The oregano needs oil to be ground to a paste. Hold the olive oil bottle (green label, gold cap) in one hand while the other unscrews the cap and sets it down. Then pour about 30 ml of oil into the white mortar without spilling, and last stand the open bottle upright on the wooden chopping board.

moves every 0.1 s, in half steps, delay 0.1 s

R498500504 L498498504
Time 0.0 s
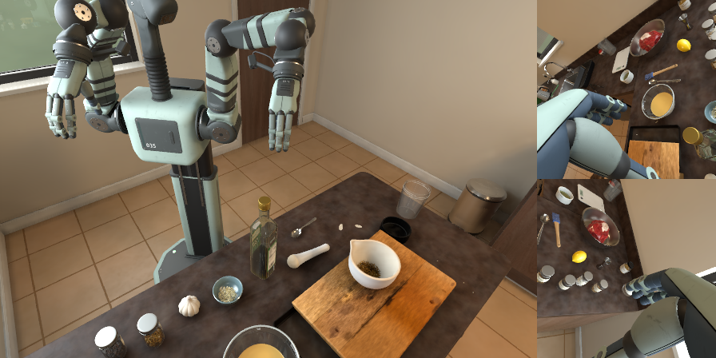C539 R405577389500600501487501401080t513490603i518589604m503590605r489590602e382559464 L506585393499600501513499599080t513510603i518411604m503411605r489410602e470552460

R498494504e502496499 L498492504
R498480504e502482499 L497480502e501482497
R498464504e503468498 L498464504e501466497
R498452504e508462498 L498452504e504460500
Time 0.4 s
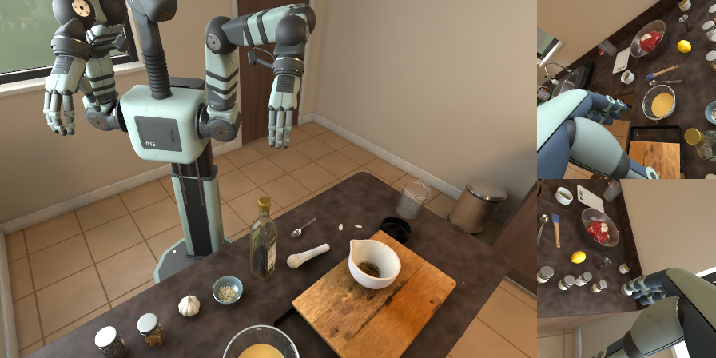C539 R405574389500600501487501401080t513490603i518589604m503590605r489590602e382557464 L506582393499600501513499599080t513510603i518411604m503411605r489410602e470550460

R498448504e512464497 L498448504e508458502
R498450504e511464498 L498450504e507460500
R497460502e501462497 L499458503e501460497
R497476502e485458495 L498474501e491462494
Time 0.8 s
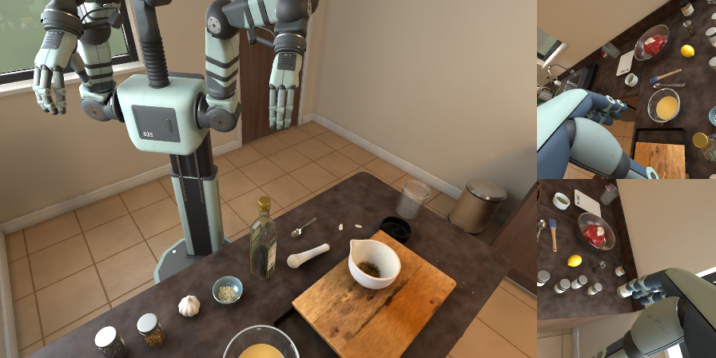C539 R406563389500600501487501401080t513490603i518589604m503590605r489590602e384548464 L506571393499600501513499599080t513510603i518411604m503411605r489410602e471541461

L497490502
hold
R498500504
hold
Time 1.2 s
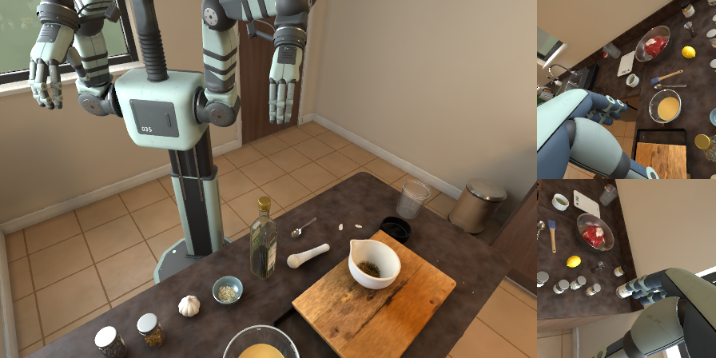C539 R405561389501600501487501401080t513490603i518589604m503590605r489590602e381543464 L505569393499600501513499599080t513510603i518411604m503411605r489410602e470536460

hold
hold
Rr500496501
Ri501500500m501500500r500476499
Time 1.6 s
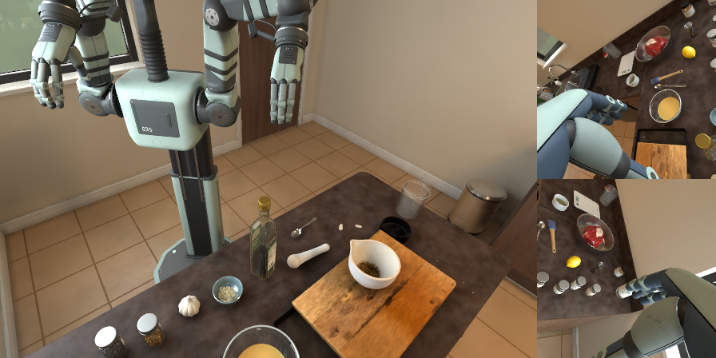C539 R406561389500600501487501401080t513490603i518589604m503590605r489590602e382543464 L506569393499600501513499599080t513510603i518411604m503411605r489410602e470536461

Ri502500500r501449481
Rm502500500r502450459
Rr503471459
Rr502493472
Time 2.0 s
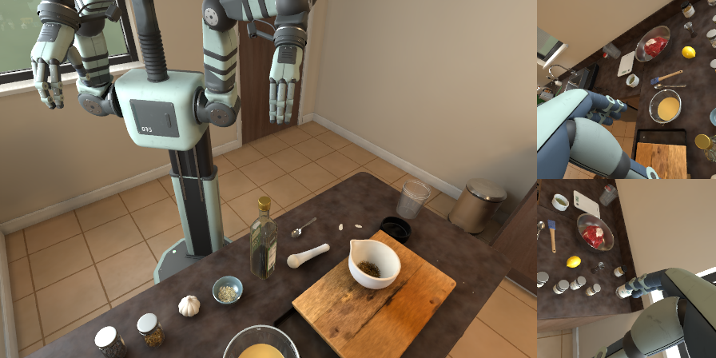C539 R405561389500600501487501401080t513490603i520589604m505590605r491536575e382543464 L506569393499600501513499599080t513510603i518411604m503411605r489410602e470536461

hold
Rr500500495
R494502501499500498500t500503501i500495501m500497500 L497500499
R495510499499500494500t500505501i500493501m500495500 L499508494499502505500
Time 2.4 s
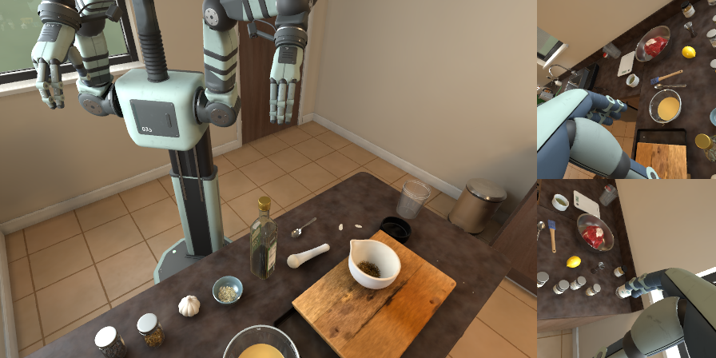C539 R406561389500600501487501401080t513489603i520589604m505590605r492534556e382543464 L506569393499600501513499599080t513510603i518411604m503411605r489410602e470536461

R492522491496502486500m500495500 L502518485498506513500
R485538483493504476500t500504501m500495500e387484487 L508532471501510521500e569512491
R478554483490504469500t500504501i500499500m500499500e358494486 L512544462502512527500e591522489
R473564486488504465500t500512502i500495501m500495501r500500498e353514475 L515548463500514531500e602534487
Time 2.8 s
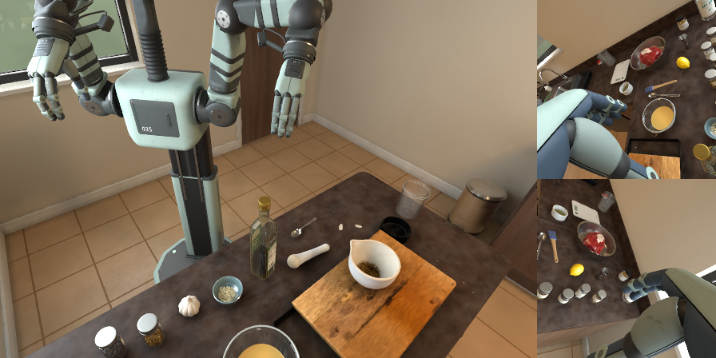C539 R404568385513599497485498401075t513495605i520582605m505583605r491534556e367540462 L507575388487599502518501598080t513510603i518411604m503411605r489410602e478538459

R464570487489504462500t500501500i501500500m500499500r500500499 L521550466501512532500e608546485
R460574489489506462500t500505501i500497501m500496500 L525550468504510533500e612560481
R457578491490506464500t500511501i500494501m500493500r500500498 L527552472504510533500
R456578494490506464500t500497499i500502500m500501500r500500501 L533552477504508533500
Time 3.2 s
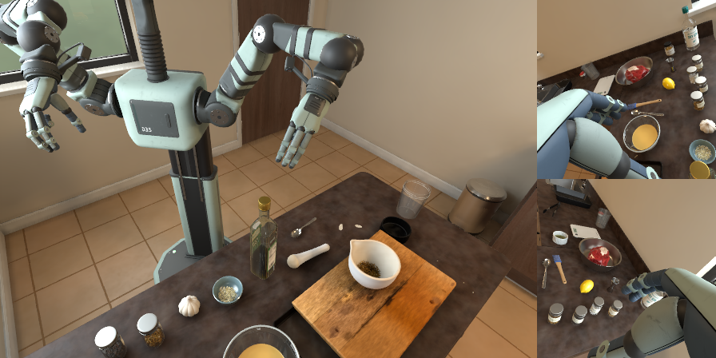C539 R397584381539591487480494402066t513501606i520579606m505580605r492534555e336547456 L511586380463593506527504596080t513510603i518411604m503411605r489410602e501548456

R456578497488508465500i500504499 L536552483506506534500
R455578499489508467500 L539552488506504534500
R453576500491508466500 L545552493506502534500
R454574502490508464500 L548552501507502535500
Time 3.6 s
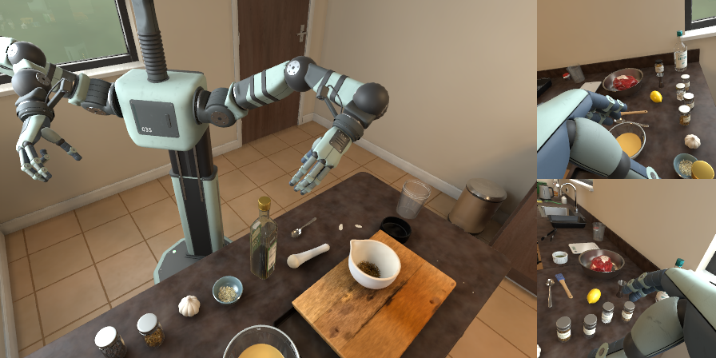C539 R388601380560576477473492404071t513498605i520581606m505582606r492534555e314562455 L520598375441580512529507595080t513510603i518411604m503411605r489410602e523570451

R458570504488508465500 L549550508509500534500
R462566507488508465500 L549550512508498533500
R464562510488508465500 L550550516508496533500
R468558513489508467500 L549550522510494531500
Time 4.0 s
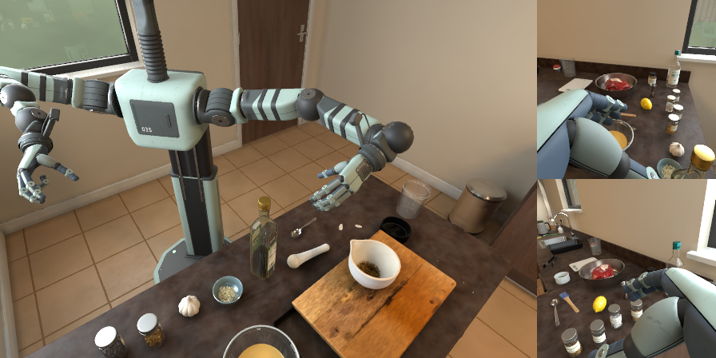C539 R381616380577555467465493407072t513497605i520582605m505582606r492534556e298581458 L531610377422561517527508596080t513510603i518411604m503411605r489410602e532592450

R473554517489510467500 L547550527510490531500
R476548519488510465500 L543550532510488531500
R480542521488510465500 L536548536509486530500
R484538524488510465500 L528548542508482528500
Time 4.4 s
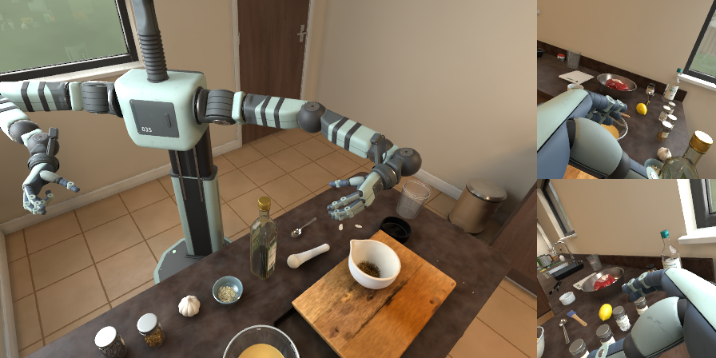C539 R376627383585531457457495410072t513497605i520582605m505582606r492534556e290600465 L541620383409539514517506598080t513510603i518411604m503411605r489410602e534603452

R491530527487508468500 L517548543508480525500
R494522525488508470500 L505548544507480524500
R496514521490506476500 L493544542505478523500e508544575
R498508515492504484500 L479542543503474520500e506526583
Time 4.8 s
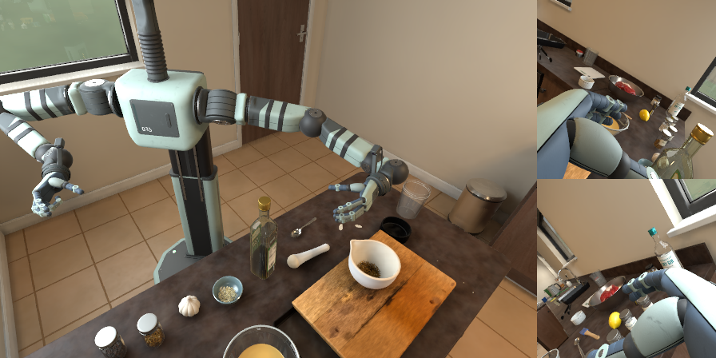C539 R374632388586507450450499413072t513497605i520582605m505582606r492534556e289613466 L544631391402519501501502600080t513510603i518411604m503411605r489410602e537614464

R497504511495504489500 L470536547502474518500
R497502507 L462532545500476516500
L456528539498478513500e496470566
R498498501499500498500 L449528536497476511500
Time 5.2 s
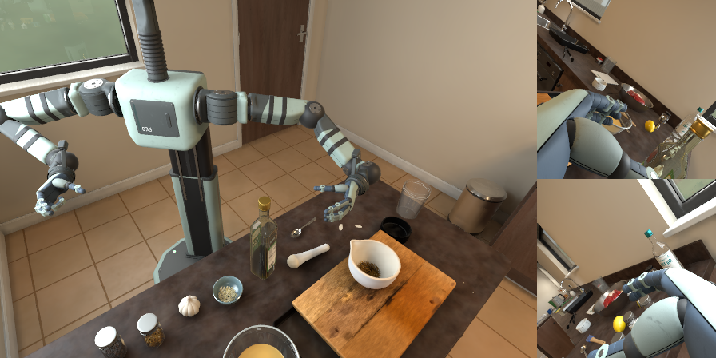C539 R374633389585500448448500415072t513497605i520582605m505582606r492534556e290618464 L538638399402507482482500598080t513510603i518411604m503411605r489410602e538615481

L445528536498476508500
L452520529499480505500
L467512518499488503500
L483506510498494501500
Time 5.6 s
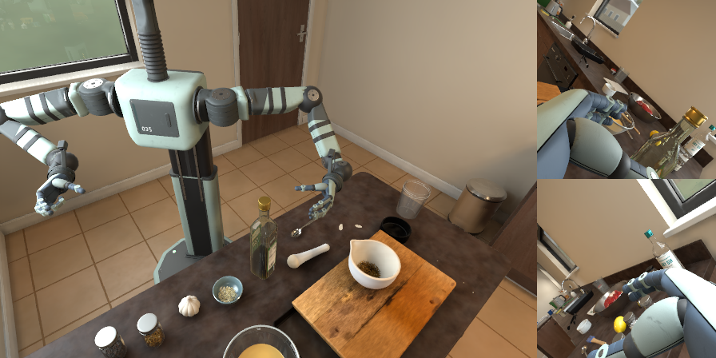C539 R374633389585500448448500415072t513497605i520582605m505582606r492534556e290618464 L528643405406501466466500594080t513510603i518411604m503411605r489410602e537607493

hold
hold
hold
hold
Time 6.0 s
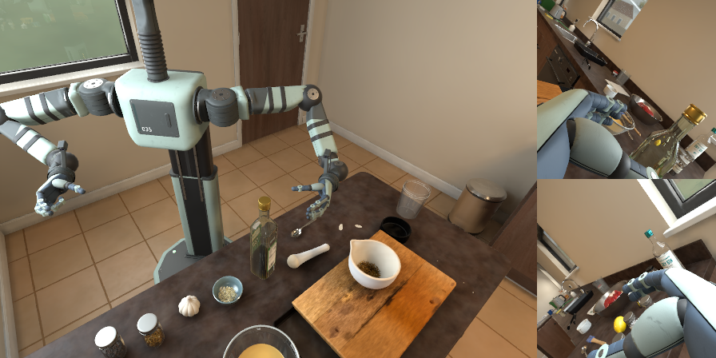C539 R374633389585500448448500415072t513497605i520582605m505582606r492534556e290618464 L527644406407500464464501593080t513510603i518411604m503411605r489410602e536606495

hold
R498500504 L497498502
R497498507 L496498505
L496498505
hold
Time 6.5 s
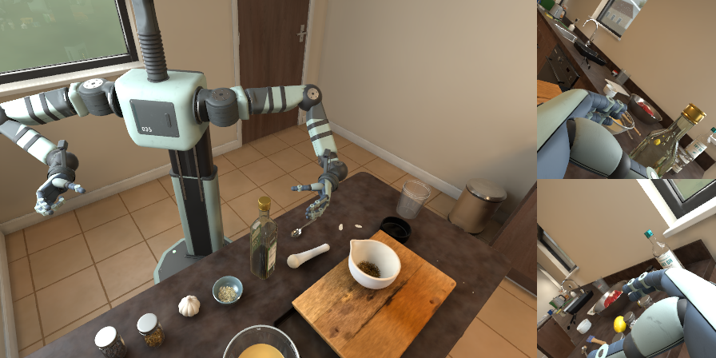C539 R374633389585500448448500415072t513497605i520582605m505582606r492534556e290618464 L526644406407500464464501593080t513510603i518411604m503411605r489410602e536606495

hold
L498500501
L493510500500496500500
L485520495500490500500
L473538491500480500500
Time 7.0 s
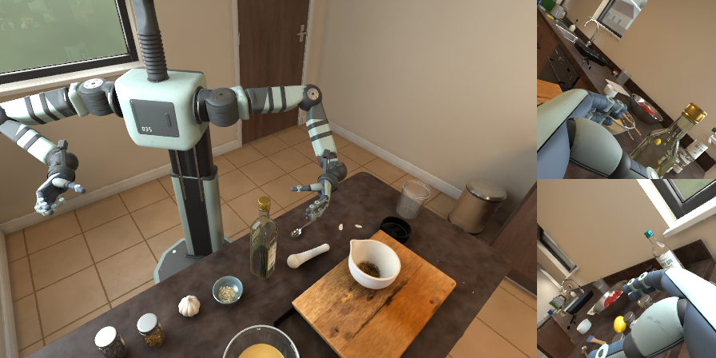C539 R374633389585500448448500415072t513497605i520582605m505582606r492534556e290618464 L526645406407500463463500593080t513510603i518411604m503411605r489410602e536606495

L463556485500472500500
R497500502 L458564481500468500500
L456566478500468500500
L457556475500474500500
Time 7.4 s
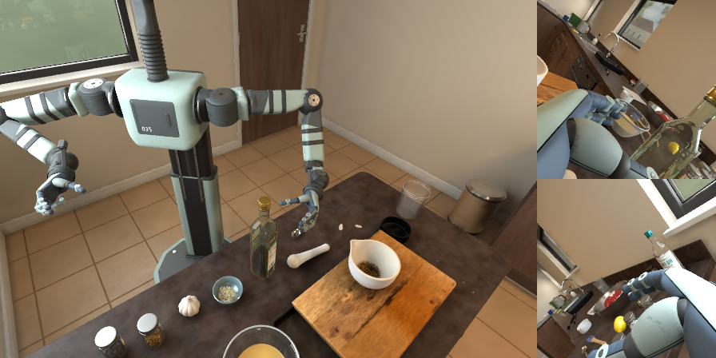C539 R374633389585500448448500415072t513497605i520582605m505582606r492534556e290618464 L519656402416500446446500584080t513510603i518411604m503410605r489410602e537610491

L457544472500478500500
L458530469500484500500e500532451
L457516468499490498500e497534483
L457508468
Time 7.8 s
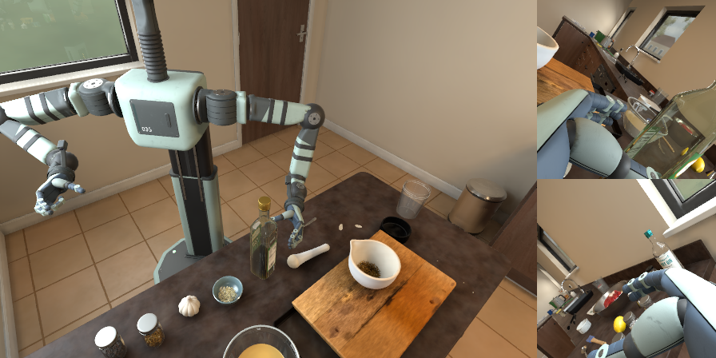C539 R374633389585500448448500415072t513497605i520582605m505582606r492534556e290618465 L510667394426500432432500574080t513510603i518411604m503410605r489410602e538618479

L460502468
L463500471
L469498472
L476498480
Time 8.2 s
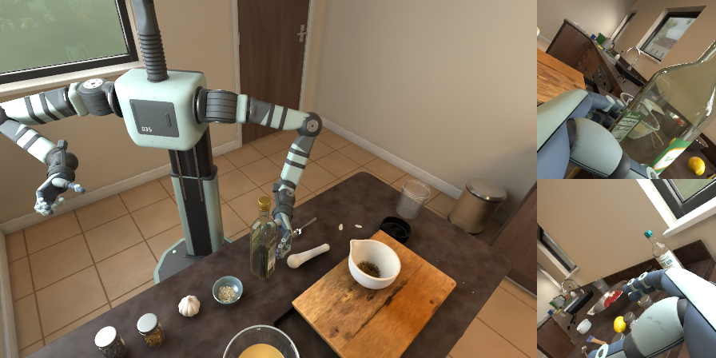C539 R373633390585500448448500415072t513497605i520582605m505582606r492534556e290618465 L502668387428500431431501572080t513510603i518411604m503410605r489410602e537625479

L484498489
L492498495
hold
hold
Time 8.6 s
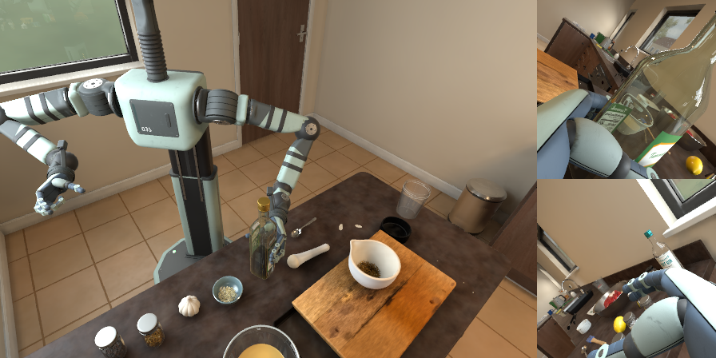C539 R373633389585500448448500415072t513497605i520582605m505582606r492534556e290618465 L498668383428500431431501572080t513511603i518411604m503410605r489410602e536628479

hold
hold
hold
L501498502
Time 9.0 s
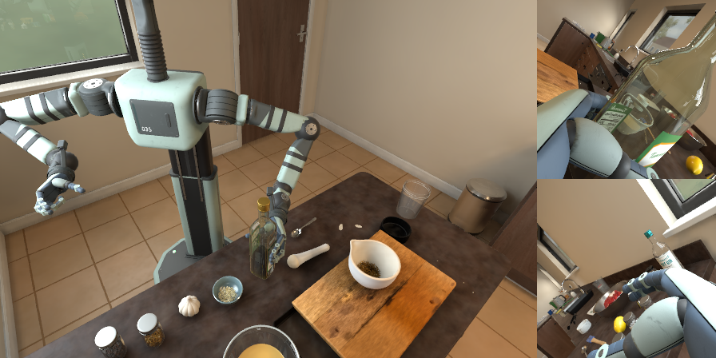C539 R373633389585500448448500415072t513497605i520582605m505582606r492534556e290618465 L498668383428500431431501572080t513511603i518411604m503410605r489410602e536628479

Lt500499500
hold
hold
hold
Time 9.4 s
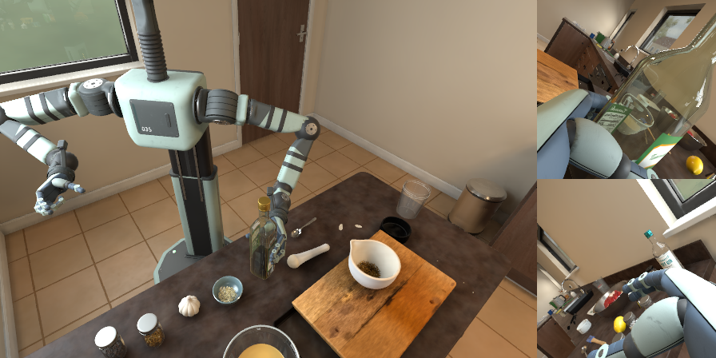C539 R373633389585500448448500415072t513497605i520582605m505582606r492534556e290618465 L498668383428500431431501572080t513511603i518411604m503410605r489410602e536628479

Lt500495502i500502501m500502500r500503500
Li500505501m500505500r500505500
Lr500505500
Li500505500m500505500r500505500
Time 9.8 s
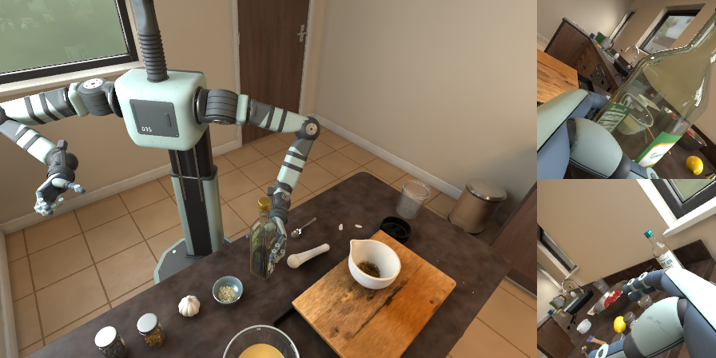C539 R373633389585500448448500415072t513497605i520582605m505582606r492534556e290618465 L498668383428500431431501572080t513508604i518413605m503412605r490413602e536628479

Lt500499500i500505500m500505500r500505500
Li500505500m500505500r500505500
Li500505500m500505500r500505500
Li500505500m500505500r500505500
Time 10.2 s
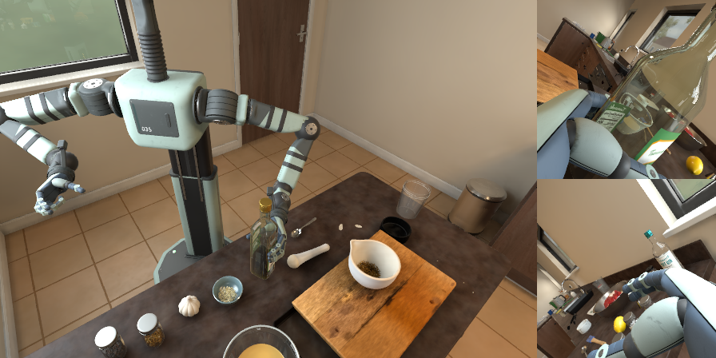C539 R373633389585500448448500415072t513497605i520582605m505582606r492534556e290618465 L498668383428500431431501572074t513507604i518420605m503419605r490419602e536628479

Li500505500m500505500r500505500
Li500505500m500505500r500505500
Li500501500m500505500r500505500
Lm500505500r500505500
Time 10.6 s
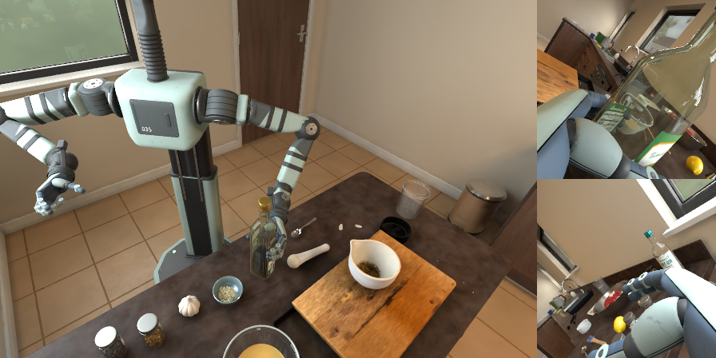C539 R373633389585500448448500415072t513497605i520582605m505582606r492534556e290618465 L498668383428500431431501572069t513507604i518425605m504425605r490425602e536628479

Li500499500m500505500r499500500
Lm500502500r500499500
Lt500486502i500506500r500501500
Lt500471502i500515499m500506499r501504500
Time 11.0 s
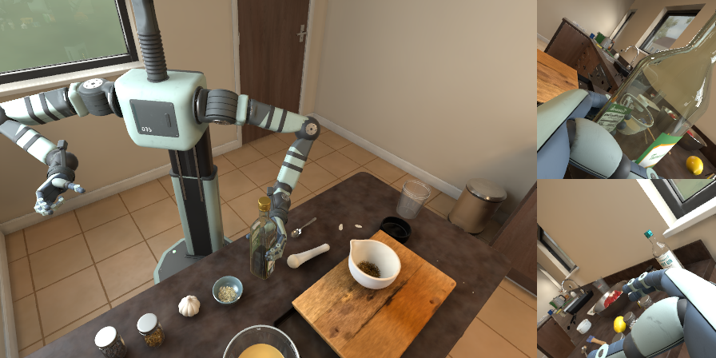C539 R374633389585500448448500415072t513497605i520582605m505582606r492534556e290618465 L498668383428500431431501572069t513508604i518425605m504428605r489426602e536628479

Lt501458499i500522498m500511498r500506500
Li499522497m500513497r500507500
Lt501466498i499523497m500514497r500508500
hold
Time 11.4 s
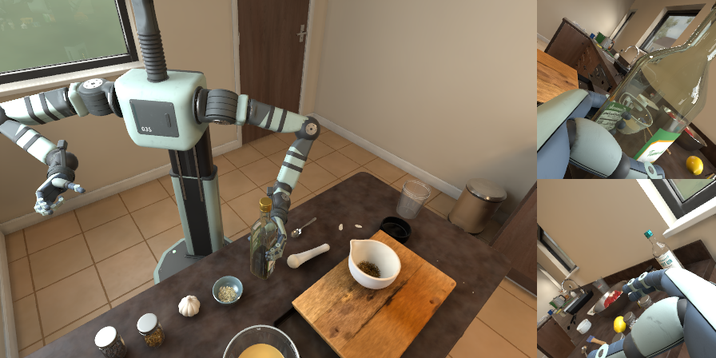C539 R373633389585500448448500415072t513497605i520582605m505582606r492534556e290618465 L498668383428500431431501572057t514497605i518426605m503428605r489426602e536628479

hold
L498486501
L490470499
L468446494500504500500e510448459
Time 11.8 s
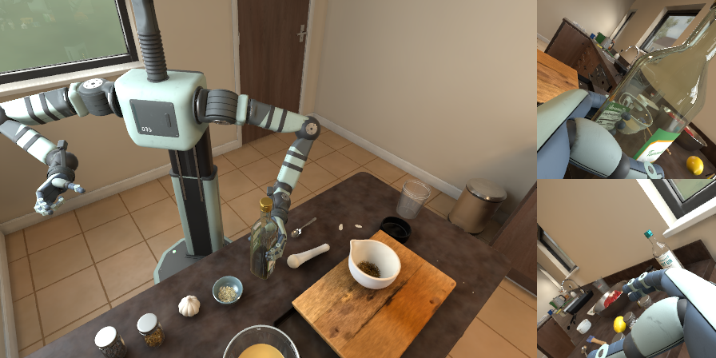C539 R374633389585500448448500415072t513497605i520582605m505582606r492534556e290618465 L498667383428500431431500572057t513497605i517426605m503428605r489426602e536627478

L443434490502510499500t500469497e509446462
L421442490502512499500
L409454490501514497500
L405458490501514497500e486460396
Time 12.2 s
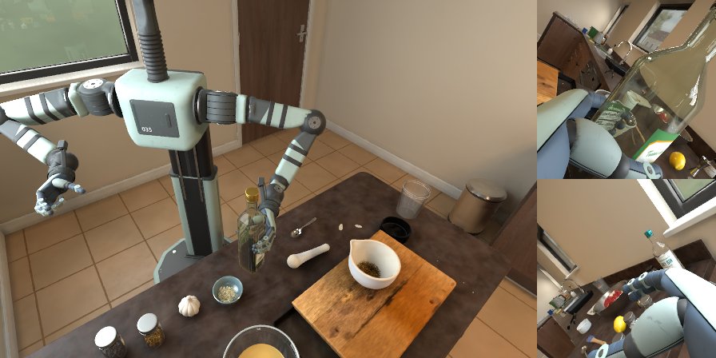C539 R374633389585500448448500415072t513497605i520582605m505582606r492534556e290618465 L487657381424502435435499576055t512495605i517426605m503428605r489426602e538618471

Re500498500 L403472491502512496500e471458372
L400482493502512496500e459482382
L397486497502512499500e460508412
L401488502500510500500e461526428
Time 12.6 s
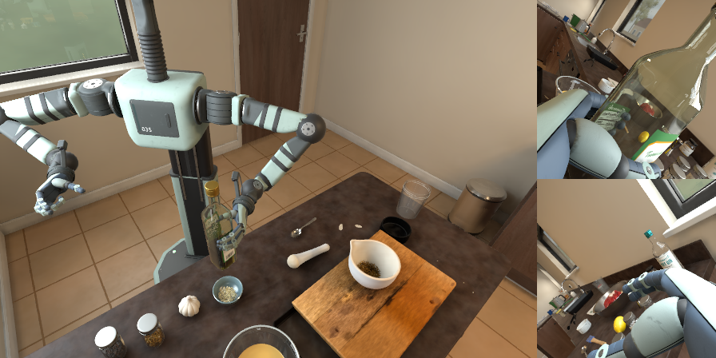C539 R374633389585500448448500415072t513497605i520582605m505582606r492534556e290618465 L466650379418504443443500582055t512495605i517426605m503428605r489426602e532611447

L401494507500510500500e458544439
L399500508500508500500e450558441
L401504507500506500500e442568447
L402510508e436580457
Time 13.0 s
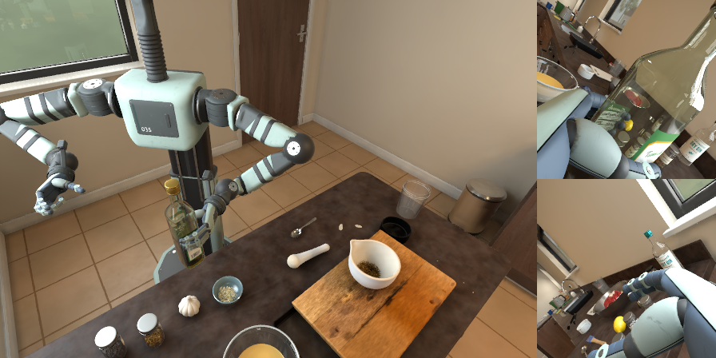C539 R373633389585500448448500415072t513497605i520582605m505582606r492534556e290618465 L443650379414505449449499586055t512495605i517426605m503428605r489426602e523621432

L401516511e429594468
L404522512498502501500e424598483
L406524511497500502500e421598497
L407528510e414598513
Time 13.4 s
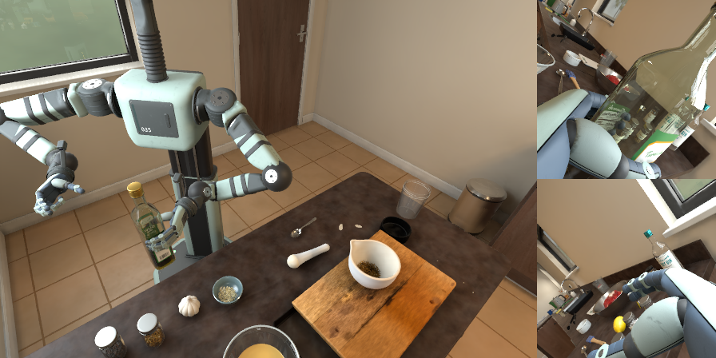C539 R373633389585500448448500415072t513497605i520582605m505582606r492534556e290618465 L421655380413504451451499587055t512495605i517426605m503428605r489426602e507641425

L409532509498498501500e413592527
L409536509497496502500e411586538
L413538507497496502500e409576546
L420536504497496502500e416562547
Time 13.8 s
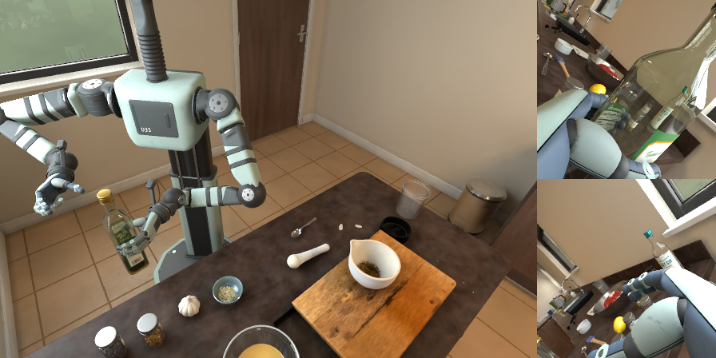C539 R373633389585500448448500415072t513497605i520582605m505582606r492534556e290618465 L401663382414502449449500586055t512495605i517426605m503428605r489426602e488662431

L434530503498496501500t502471498r501507499e428546544
L455520504498498501500e447528532
L474510504e469514519
L489504502500500500500
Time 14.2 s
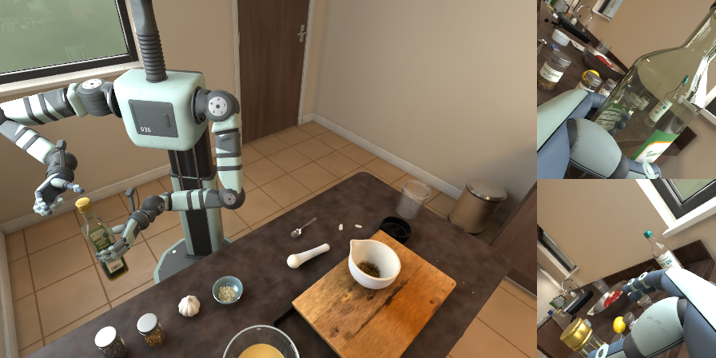C539 R373633389585500448448500415072t513497605i520582605m505582606r492534556e290618465 L386670382416500446446500584055t512495605i517426605m503428605r489426602e472673440

hold
hold
hold
hold
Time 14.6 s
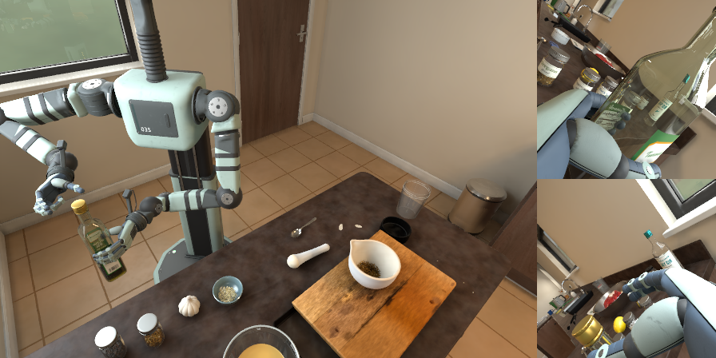C539 R373633389585500448448500415072t513497605i520582605m505582606r492534556e290618465 L384671382416500446446500584055t512495605i517426605m503428605r489426602e470674442

hold
L504496502
hold
L504496502
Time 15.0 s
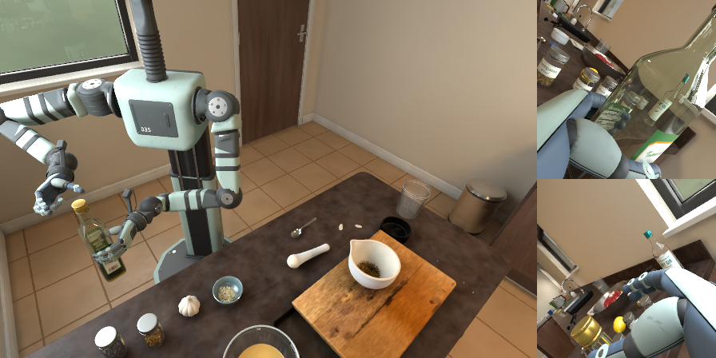C539 R373633389585500448448500415072t513497605i520582605m505582606r492534556e290618465 L384671382416500446446500584055t512495605i517426605m503428605r489426602e470674441

hold
Lt503471498r500508500
hold
R510496501t500503500i500497500m500497500
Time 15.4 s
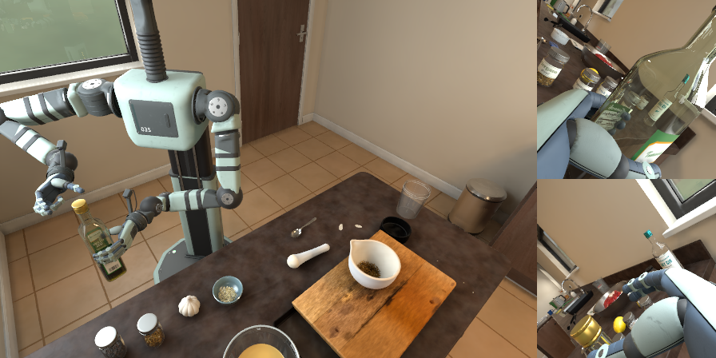C539 R373633389585500448448500415072t513497605i520582605m505582606r492534556e290618465 L384671382416500446446500584055t512495605i517426605m503428605r489426602e471674441

R518494496t500504500i500495500m500496500
R529494489t500504500m500496500
R536494485t500504500i500496500m500495500e520512460
R539494483t500504500i500495500m500495500e522510459
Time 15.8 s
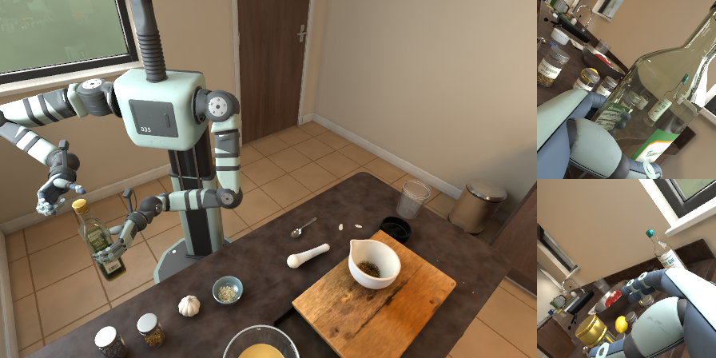C539 R376632388585500448448500415065t513501605i520578605m505578605r492534556e292619460 L384671382416500446446500584055t513495605i517426605m503428605r488426602e471674441

R537496484t500504500i500495500m500495500e523510460
R534498486t500504500i500495500m500495500
R527500491t500504500i500495500m500495500
R521498492t500504500i500495500m500495500
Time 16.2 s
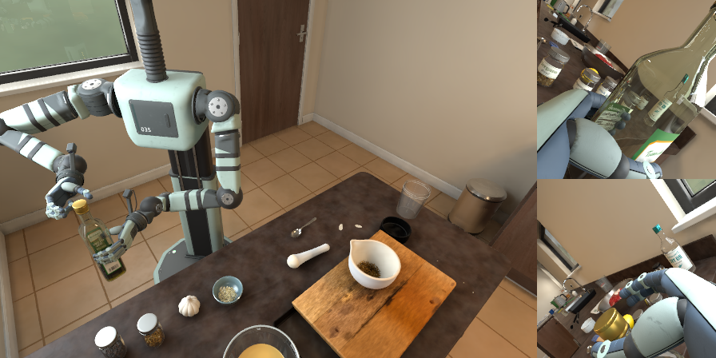C539 R384632384585500448448500415055t513505605i520572605m505573606r492534556e297621452 L384671382416500446446500584055t513495605i517426605m503428605r488426602e471674441

R515498493t500504500i500495500m500495500
R510498496t500504500i500495500m500495500
R508498498t500504500i500495500m500494500
R508498498t500504500i500495500m500494500
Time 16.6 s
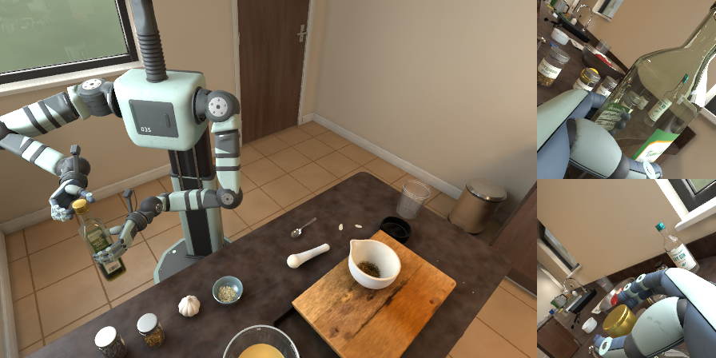C539 R387632381585500448448500415044t513510605i520566605m505567606r492534556e299622448 L384671382416500446446500584055t513495605i517426605m503428605r488426602e471674441

R508498498t500504500i500495500m500494500
R506498499t500504500i500495500m500494500
R507498500t500504500i500495500m500494500
Rt500505500i500495500m500494500 Lt501471498i501524497r501508500
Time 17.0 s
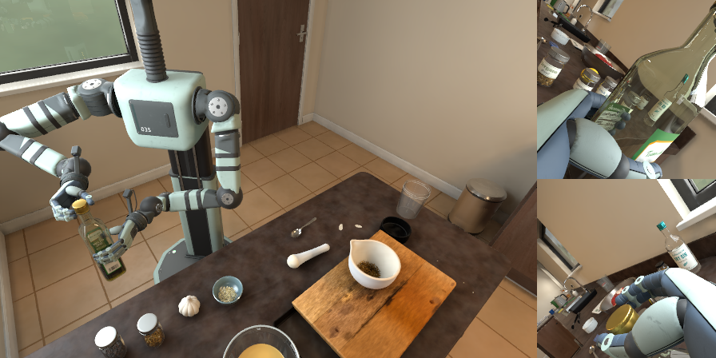C539 R388631380585500448448500415033t513514605i520560605m505559606r492534556e300622447 L384671382416500446446500584055t513495605i517426605m503428605r488426602e471674441

Rt500505500i500495500m500494500
Rt500502500i500495500m500494500
Rt500499500i500495500m500494500
Rt500499500i500494500m500494500
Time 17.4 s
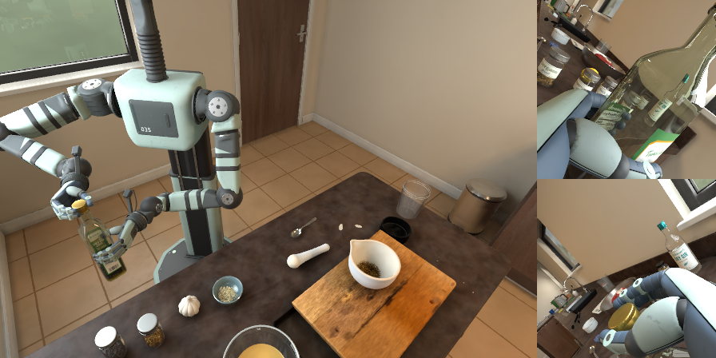C539 R388631380585500448448500415022t513518605i520554605m505552606r492534555e300622446 L384671382416501446446500584055t513495605i517426605m503428605r488426602e471674441

Ri500494500m500494500
Ri500494500m500494500
Ri500494499m500495499
Rt500511498i499496498m500496497
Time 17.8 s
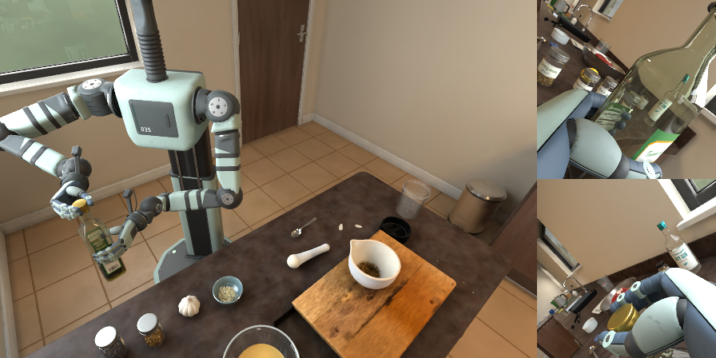C539 R388631380585500448448500415018t513515605i520548606m505545606r492534556e300622446 L384671382416500446446500584055t512495605i517427605m503428605r488426602e471674441

Rt502526493i498491496m499492495r500500498
Rt504538485i497486493m499487491
Rt504537484i496485492m498485490r500500498
Rt504534485i495484492m499483489r500500498 L502496503
